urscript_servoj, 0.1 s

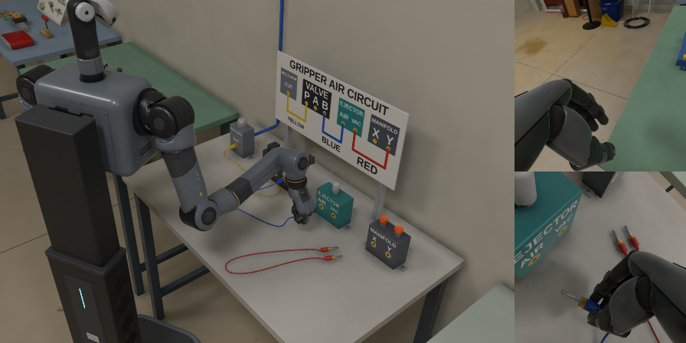R joints -10 14 21 104 4 -101 96, 353 -498 912, 20 37 -91, -41 -81 -42, 7, tips 16 31 124, 24 56 125, 6 53 124, -13 42 57. L joints 1 22 -15 117 -16 -114 129, 470 355 1039, 41 2 -91, 36 -92 14, 26, tips 17 -26 123, 25 -68 125, 6 -69 124, -13 -40 67. Torso joints 825. Base. Camera -956 -920 2059, 75 33 -58, 41 -91 1
servoj([-0.1695, 0.2383, 0.3628, 1.8171, 0.0722, -1.7600, 1.6778]) # right
rq_move(237) # right
set_thumb([0.016, 0.031, 0.124]) # right
set_index([0.024, 0.056, 0.125]) # right
set_middle([0.006, 0.053, 0.124]) # right
set_ring([-0.013, 0.042, 0.057]) # right
servoj([0.0118, 0.3797, -0.2630, 2.0403, -0.2779, -1.9898, 2.2582]) # left
rq_move(186) # left
set_thumb([0.017, -0.026, 0.123]) # left
set_index([0.025, -0.068, 0.125]) # left
set_middle([0.006, -0.069, 0.124]) # left
set_ring([-0.013, -0.040, 0.067]) # left
set_torso([0.825])
set_base([0.000, 0.000, 0.0000])

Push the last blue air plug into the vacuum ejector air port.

servoj([-0.1576, 0.2395, 0.3643, 1.8004, 0.0632, -1.7527, 1.6932]) # right
rq_move(255) # right
set_thumb([0.019, 0.053, 0.117]) # right
set_index([0.023, 0.043, 0.121]) # right
set_middle([0.006, 0.048, 0.120]) # right
set_ring([-0.013, 0.041, 0.058]) # right
servoj([0.0126, 0.3795, -0.2634, 2.0394, -0.2779, -1.9901, 2.2584]) # left
set_thumb([0.017, -0.025, 0.123]) # left
set_base([0.000, 0.000, 0.0001])
